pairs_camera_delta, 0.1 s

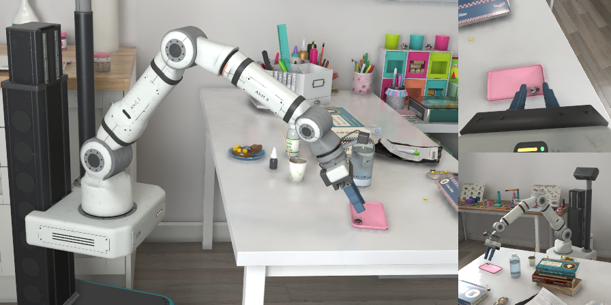R 310 122 1571, 51 84 19, -17 32 -93, 33. Base. Camera 662, 4 -95 -32

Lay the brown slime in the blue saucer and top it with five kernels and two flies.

position x=+5 y=+14 z=+4 rotation rx=+0.0 ry=-0.4 rz=-0.1 | base forward=+0 left=+0 turn_left=+0.0
